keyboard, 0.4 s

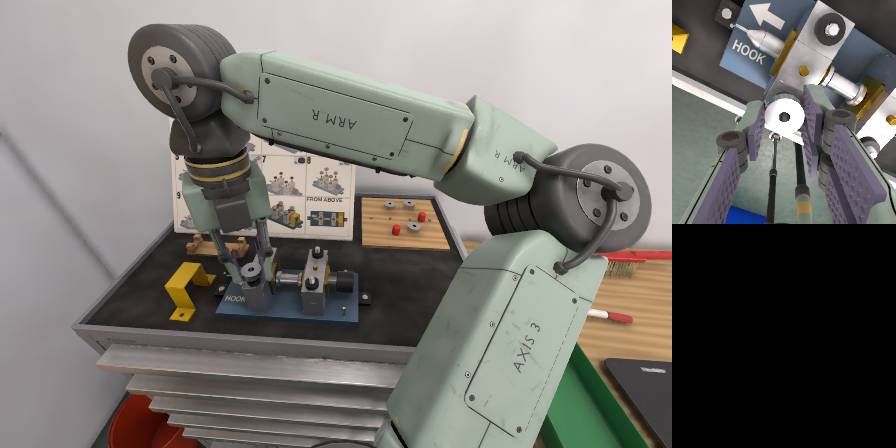R -126 276 261, 0 100 0, 91 0 42, 28. Base. Camera 1347, 0 61 80, 100 0 0

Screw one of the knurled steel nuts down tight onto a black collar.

> d1 e46 x9
